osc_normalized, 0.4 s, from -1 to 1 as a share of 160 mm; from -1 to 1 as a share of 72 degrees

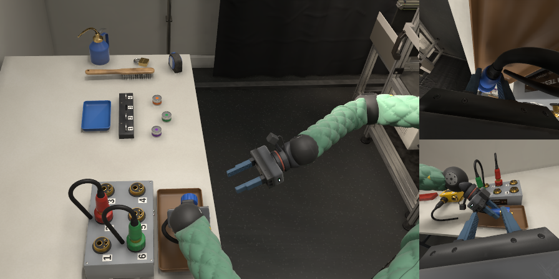R 567 436 187, 34 89 -29, 93 -36 1, 50. L 626 544 64, 46 -47 -76, 61 78 -11, 34. Camera 45 1106 1183, 49 -51 -71, -67 -74 8

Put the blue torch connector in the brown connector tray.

[-0.001, 0.001, 0.000, 0.000, 0.000, 0.000, 0.09, -0.006, 0.000, -0.036, -0.013, -0.005, 0.008, 1.00]
